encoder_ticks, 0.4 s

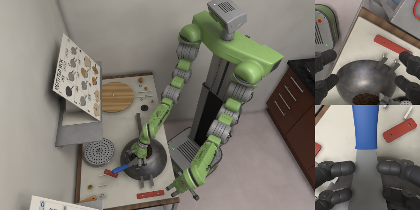R joints -27 15 54 32 14 -87 138, 675 48 127, 50 4 -87, 8 -100 0, 23, tips 18 -21 130, 18 18 129, -18 26 130, -18 -27 130. L joints 20 24 72 14 131 152 -80, 580 320 232, -1 -25 -97, 100 -3 0, 78, tips 18 47 147, 18 -47 147, -18 -47 147, -18 46 147. Torso joints 743. Base. Camera 912 538 1327, -40 -48 -78, -79 61 2
1745,2224,2663,2409,2209,1060,3616,23,18,-21,130,18,18,129,-18,26,130,-18,-27,130,2277,2320,2865,2208,3536,3779,1141,78,18,47,147,18,-47,147,-18,-47,147,-18,46,147,743,0,0,2048

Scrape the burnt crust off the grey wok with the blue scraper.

1725,2093,2749,2479,2214,1023,3645,21,18,-20,130,18,16,128,-18,22,129,-18,-22,129,2277,2319,2867,2208,3535,3780,1140,79,18,47,147,18,-47,147,-18,-47,147,-18,47,147,743,0,0,2048
